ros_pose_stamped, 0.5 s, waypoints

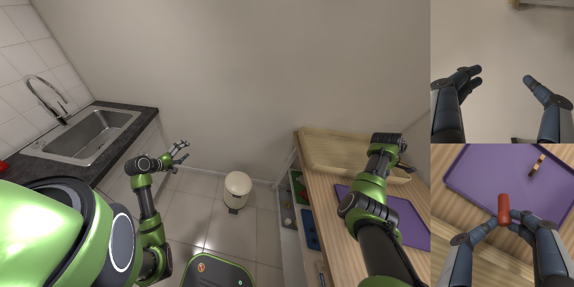R 637 -613 937, -39 -18 -90, -61 79 10, 15, tips 0 -14 144, 12 20 147, -12 16 145. L 534 298 1002, 88 -48 -6, -3 7 -100, 70, tips 0 45 145, 12 -43 147, -12 -42 146. Base. Head 16 46. Camera 112 21 1550, 67 19 -72, 28 -96 0
right_pose: {position: {x: 0.6367, y: -0.6133, z: 0.9370}, orientation: {x: 0.325, y: -0.920, z: 0.021, w: 0.220}}
right_gripper: {position: 0.0149}
right_thumb: {thumb_x: 0.0000, thumb_y: -0.0145, thumb_z: 0.1443}
right_index: {index_x: 0.0115, index_y: 0.0196, index_z: 0.1467}
right_middle: {middle_x: -0.0115, middle_y: 0.0155, middle_z: 0.1452}
left_pose: {position: {x: 0.5339, y: 0.2985, z: 1.0022}, orientation: {x: -0.356, y: 0.635, z: -0.580, w: 0.365}}
left_gripper: {position: 0.0702}
left_thumb: {thumb_x: 0.0000, thumb_y: 0.0448, thumb_z: 0.1451}
left_index: {index_x: 0.0115, index_y: -0.0426, index_z: 0.1466}
left_middle: {middle_x: -0.0115, middle_y: -0.0423, middle_z: 0.1463}
base: {forward: 0.0000, left: 0.0000, turn_left: 0.000}
head: {pan: 0.280, tilt: 0.802}

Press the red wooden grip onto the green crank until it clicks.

right_pose: {position: {x: 0.6538, y: -0.5732, z: 0.9601}, orientation: {x: 0.305, y: -0.943, z: -0.034, w: 0.132}}
right_gripper: {position: 0.0006}
right_thumb: {thumb_x: 0.0000, thumb_y: 0.0004, thumb_z: 0.1381}
right_index: {index_x: 0.0115, index_y: 0.0040, index_z: 0.1408}
right_middle: {middle_x: -0.0115, middle_y: 0.0045, middle_z: 0.1410}
left_pose: {position: {x: 0.5340, y: 0.2984, z: 1.0022}, orientation: {x: -0.356, y: 0.635, z: -0.581, w: 0.365}}
left_gripper: {position: 0.0704}
left_thumb: {thumb_x: 0.0000, thumb_y: 0.0454, thumb_z: 0.1451}
left_index: {index_x: 0.0115, index_y: -0.0427, index_z: 0.1466}
left_middle: {middle_x: -0.0115, middle_y: -0.0427, middle_z: 0.1463}
base: {forward: -0.0002, left: 0.0001, turn_left: 0.000}
head: {pan: 0.279, tilt: 0.801}
